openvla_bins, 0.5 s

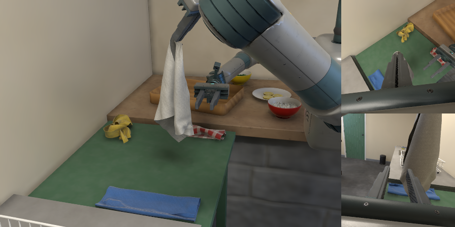R 118 -28 1210, -27 42 -87, -96 -7 27, 40. L 22 -226 1010, -45 46 77, 74 -29 61, 2. Base. Camera 694, -4 -92 -39

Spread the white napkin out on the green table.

128 129 127 128 128 128 80 130 128 127 126 97 114 0 128 128 128
